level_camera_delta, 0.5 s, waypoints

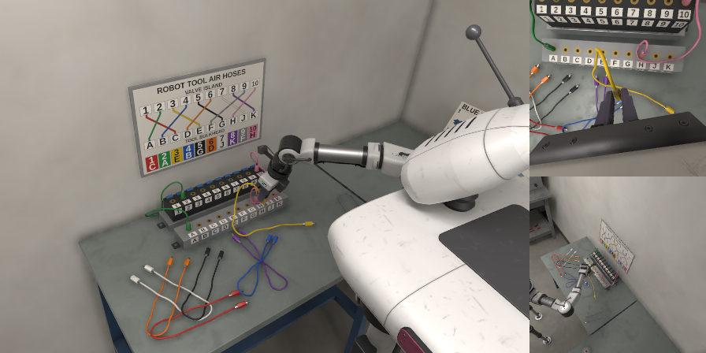R 46 858 1054, -28 93 22, 60 -1 80, 14. Base. Camera 1025, 3 60 80, 100 -6 0

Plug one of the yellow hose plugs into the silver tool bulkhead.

R402506532536530537487 B500500500
